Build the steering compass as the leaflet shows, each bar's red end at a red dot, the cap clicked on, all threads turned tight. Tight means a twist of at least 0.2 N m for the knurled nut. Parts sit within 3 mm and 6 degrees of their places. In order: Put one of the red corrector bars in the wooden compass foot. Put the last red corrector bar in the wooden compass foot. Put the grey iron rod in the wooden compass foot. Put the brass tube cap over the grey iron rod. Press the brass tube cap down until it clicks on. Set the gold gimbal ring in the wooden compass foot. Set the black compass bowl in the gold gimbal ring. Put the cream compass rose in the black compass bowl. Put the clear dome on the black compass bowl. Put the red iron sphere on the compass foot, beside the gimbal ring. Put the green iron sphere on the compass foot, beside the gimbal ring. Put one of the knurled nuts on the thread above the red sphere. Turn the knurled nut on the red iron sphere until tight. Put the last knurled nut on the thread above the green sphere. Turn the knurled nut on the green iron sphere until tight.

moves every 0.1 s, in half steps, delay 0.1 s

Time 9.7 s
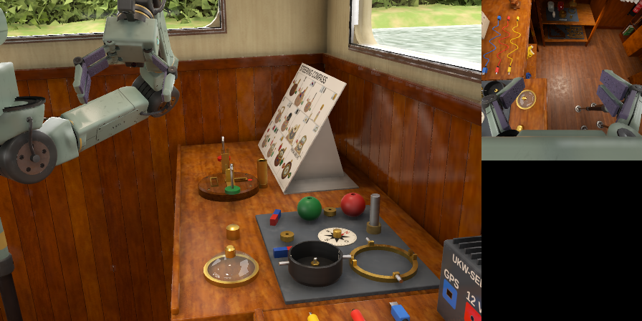C518 R453530432497567426400492497120e444549544

hold
B501497500
B502489500
B503479500
B504471500
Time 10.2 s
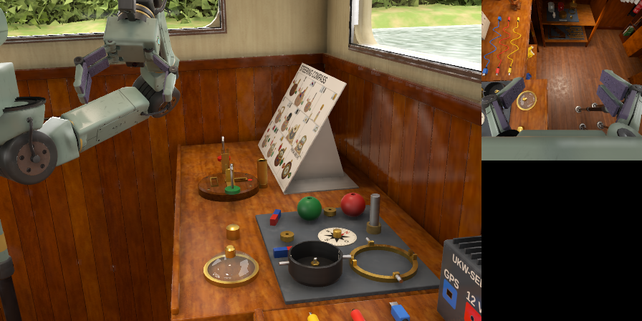C518 R453530431497567426400492497120e444549543

B505470500
B505473500
B503483500
hold
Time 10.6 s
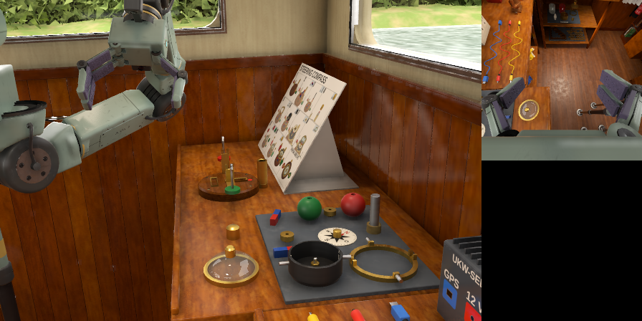C518 R459530418497567426400492497120e449549532

hold
hold
hold
hold
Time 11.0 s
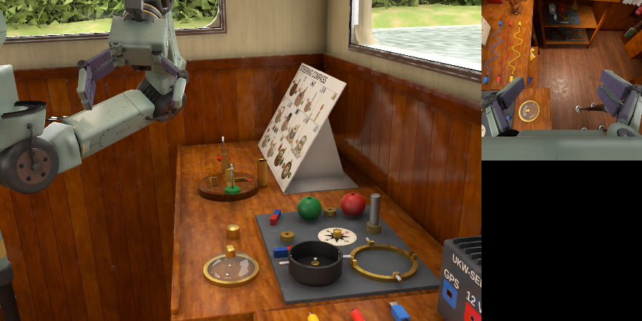C518 R459530418497567426400492497120e450549531

hold
R504504502502496500460
R510510503502492500460
R523522508506484501460
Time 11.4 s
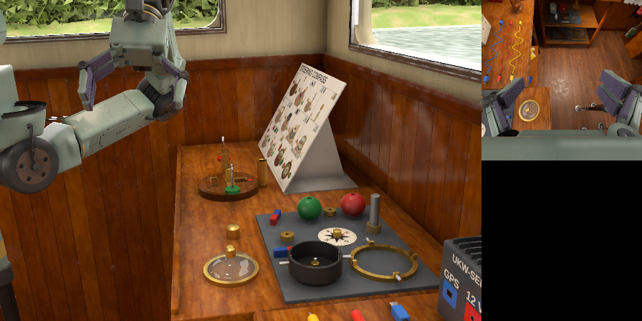C518 R459531418498568426401492495118e449548531

R537534511510474501460
R549544516512464499460
R555552519514458499460
R558554521516454499460
